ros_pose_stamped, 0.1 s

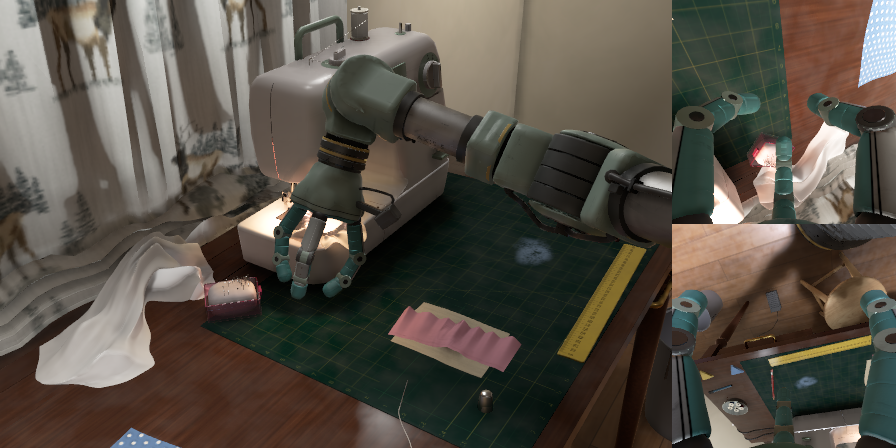R 441 -82 977, 0 0 -100, 0 100 0, 142, tips 0 -82 147, 71 41 147, -71 41 147. L 539 523 849, -25 36 -90, -88 30 37, 51, tips 0 33 147, 29 -17 146, -29 -17 147. Camera -212 590 1348, 86 -12 -49, -16 -99 -3
right_pose: {position: {x: 0.4407, y: -0.0816, z: 0.9766}, orientation: {x: 0.000, y: -1.000, z: 0.000, w: 0.001}}
right_gripper: {position: 0.1421}
right_thumb: {thumb_x: 0.0000, thumb_y: -0.0818, thumb_z: 0.1467}
right_index: {index_x: 0.0707, index_y: 0.0408, index_z: 0.1467}
right_middle: {middle_x: -0.0707, middle_y: 0.0408, middle_z: 0.1467}
left_pose: {position: {x: 0.5393, y: 0.5227, z: 0.8490}, orientation: {x: 0.547, y: -0.806, z: -0.226, w: 0.005}}
left_gripper: {position: 0.0512}
left_thumb: {thumb_x: 0.0000, thumb_y: 0.0334, thumb_z: 0.1468}
left_index: {index_x: 0.0291, index_y: -0.0171, index_z: 0.1464}
left_middle: {middle_x: -0.0290, middle_y: -0.0170, middle_z: 0.1465}

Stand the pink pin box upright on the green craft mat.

right_pose: {position: {x: 0.4407, y: -0.0818, z: 0.9765}, orientation: {x: 0.000, y: -1.000, z: 0.000, w: 0.000}}
left_pose: {position: {x: 0.5525, y: 0.5601, z: 0.8537}, orientation: {x: 0.451, y: -0.852, z: -0.265, w: -0.024}}
left_gripper: {position: 0.0514}
left_thumb: {thumb_x: 0.0000, thumb_y: 0.0336, thumb_z: 0.1471}
left_index: {index_x: 0.0292, index_y: -0.0170, index_z: 0.1463}
left_middle: {middle_x: -0.0287, middle_y: -0.0169, middle_z: 0.1465}
